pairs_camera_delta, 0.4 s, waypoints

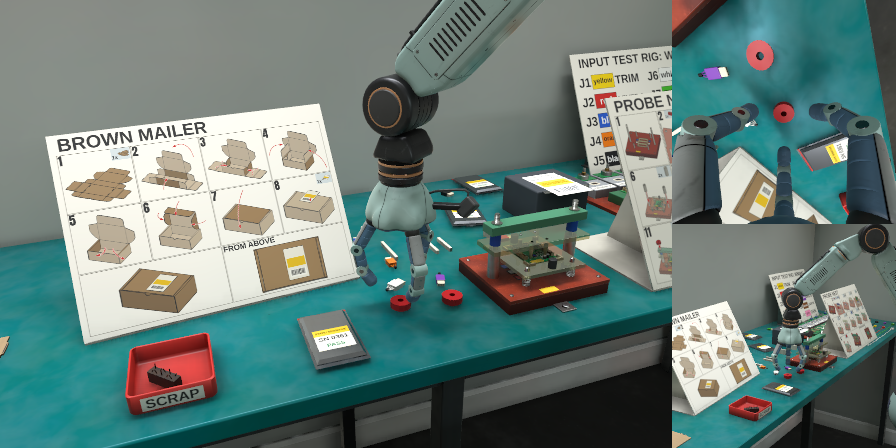R 93 79 751, 5 92 39, -68 32 -66, 66, tips 0 -41 146, 35 20 147, -36 21 147. Base. Camera 424, -5 -92 -39

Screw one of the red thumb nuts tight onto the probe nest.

position x=+3 y=+27 z=+11 grip=-23 thumb thumb_x=+0 thumb_y=+12 thumb_z=-1 index index_x=-12 index_y=-8 index_z=-2 middle middle_x=+13 middle_y=-8 middle_z=-2
